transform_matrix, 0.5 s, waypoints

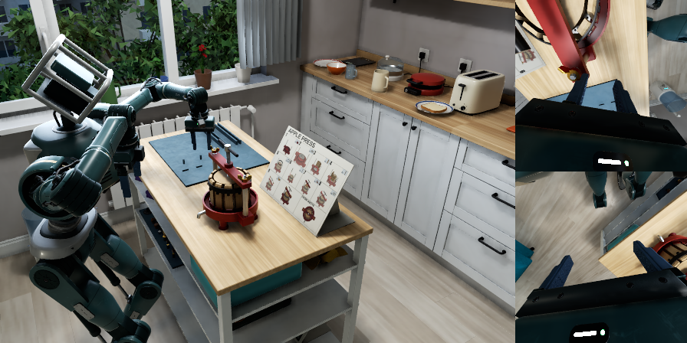R 248 -152 360, -1 0 -100, -1 100 0, 110. L 387 309 251, 0 0 -100, -100 0 0, 46. Base. Camera 631 -1225 1000, -1 87 -49, 100 1 -1
right matrix: -1.000 -0.011 -0.006 0.248 -0.011 1.000 -0.002 -0.152 0.006 -0.002 -1.000 0.360; gripper: 0.110
left matrix: -0.004 -1.000 0.003 0.387 -1.000 0.004 -0.004 0.309 0.003 -0.003 -1.000 0.251; gripper: 0.046
base: 0.000 0.000 0.000

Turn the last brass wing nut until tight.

right matrix: -1.000 -0.011 -0.006 0.248 -0.011 1.000 -0.003 -0.151 0.006 -0.003 -1.000 0.360
left matrix: 0.000 -1.000 -0.001 0.424 -1.000 0.000 0.000 0.323 0.000 0.001 -1.000 0.250
